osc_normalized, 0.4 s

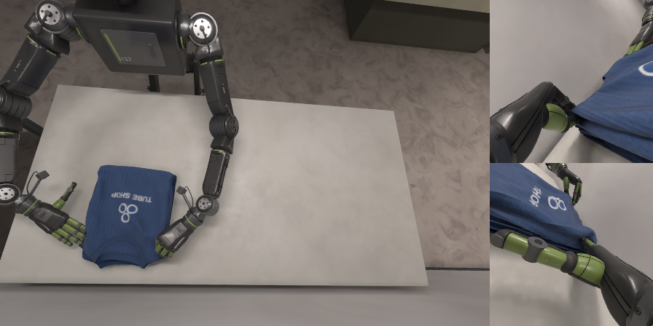R 632 -245 804, 15 22 -96, 53 81 27, 96, tips 122 2 32, 27 144 97, 3 154 101, -18 145 97, -40 121 88. L 720 83 878, 45 -48 -75, -51 55 -66, 1, tips 15 -34 125, 21 -50 126, 4 -49 127, -12 -47 121, -28 -49 109. Base. Camera 689 292 1740, -31 10 -95, 1 100 10

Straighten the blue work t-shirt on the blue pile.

[0.000, 0.000, 0.000, 0.000, 0.000, 0.000, -1.00, 0.000, 0.000, 0.000, 0.000, 0.000, 0.000, 0.000, 0.000, 0.000, 0.000, 0.000, 0.000, 0.000, 0.000, 0.000, -0.001, 0.000, 0.004, 0.000, 0.000, 0.000, -0.60, -0.006, 0.321, 0.029, 0.005, -0.318, 0.020, -0.003, -0.301, 0.013, -0.005, -0.289, 0.001, -0.001, -0.273, -0.010, 0.000, 0.000, 0.000]
